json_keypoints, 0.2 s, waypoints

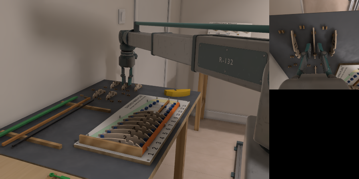R 717 -721 28, 0 0 -100, -100 0 0, 20. Camera 171 502 397, 36 -89 -29, -92 -39 2
{"arm": {"points": [717.5, -720.8, 147.8, 737.4, -721.3, 27.8, 697.4, -721.3, 27.8]}}

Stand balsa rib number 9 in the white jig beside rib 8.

{"arm": {"points": [717.8, -721.2, 147.4, 727.7, -721.7, 27.4, 707.7, -721.6, 27.5]}}
